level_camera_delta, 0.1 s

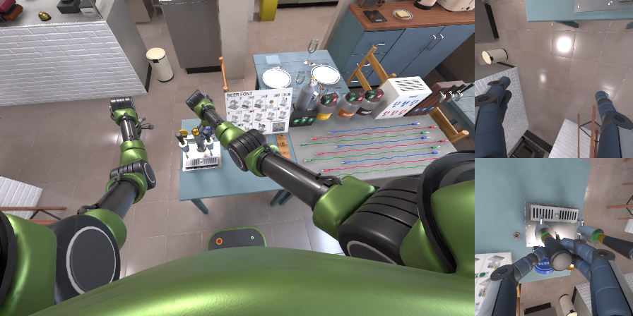R -157 775 534, -27 96 -7, -92 -28 -28, 19, tips 0 -18 144, 12 18 146, -12 19 146. L -504 772 541, -21 88 43, 5 45 -89, 126, tips 0 75 145, 12 -74 147, -12 -74 147. Base. Head -6 63. Camera 1816, 0 89 45, 100 0 0

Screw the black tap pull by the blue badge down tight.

R501500499499566500485t500527486i500477491m500478491 L500500500 B500500500 E499500
